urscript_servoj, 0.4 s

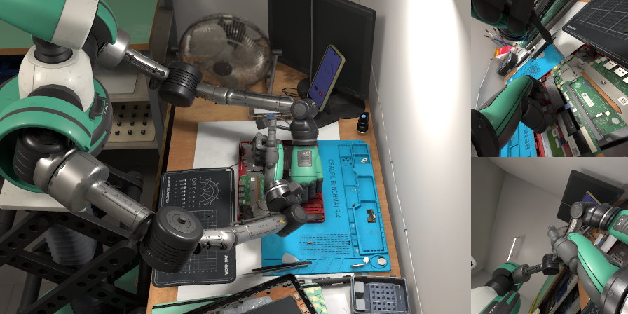R joints 75 34 -101 71 20 82 151, 426 -13 226, -79 48 37, 57 81 15, 0, tips 54 100 77, 23 46 56, 5 45 53, -12 42 46, -29 41 43. L joints 53 4 -34 57 60 -81 -68, 555 -10 10, 0 1 -100, 6 100 1, 1, tips 18 -35 106, 18 -58 108, 7 -43 74, -10 -40 65, -21 -39 59. Torso joints 226. Base. Camera 439 -1183 1246, -2 73 -68, 100 -3 -6
servoj([1.3151, 0.5882, -1.7675, 1.2445, 0.3463, 1.4252, 2.6271]) # right
rq_move(255) # right
set_thumb([0.054, 0.100, 0.077]) # right
set_index([0.023, 0.046, 0.056]) # right
set_middle([0.005, 0.045, 0.053]) # right
set_ring([-0.012, 0.042, 0.046]) # right
set_little([-0.029, 0.041, 0.043]) # right
servoj([0.9317, 0.0649, -0.5964, 1.0010, 1.0403, -1.4196, -1.1918]) # left
rq_move(254) # left
set_thumb([0.018, -0.035, 0.106]) # left
set_index([0.018, -0.058, 0.108]) # left
set_middle([0.007, -0.043, 0.074]) # left
set_ring([-0.010, -0.040, 0.065]) # left
set_little([-0.021, -0.039, 0.059]) # left
set_torso([0.226])
set_base([0.000, 0.000, 0.0000])

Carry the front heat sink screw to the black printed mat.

servoj([1.0274, 0.8396, -1.5134, 1.7495, 0.7656, 0.7739, 1.9442]) # right
set_thumb([0.055, 0.100, 0.077]) # right
set_index([0.023, 0.048, 0.055]) # right
set_middle([0.005, 0.047, 0.052]) # right
set_ring([-0.013, 0.043, 0.045]) # right
set_little([-0.029, 0.042, 0.044]) # right
servoj([0.9306, 0.0633, -0.6003, 0.9901, 1.0351, -1.4148, -1.1956]) # left
rq_move(248) # left
set_index([0.017, -0.062, 0.110]) # left
set_middle([0.006, -0.044, 0.075]) # left
set_ring([-0.010, -0.040, 0.066]) # left
set_little([-0.021, -0.038, 0.059]) # left
set_torso([0.225])
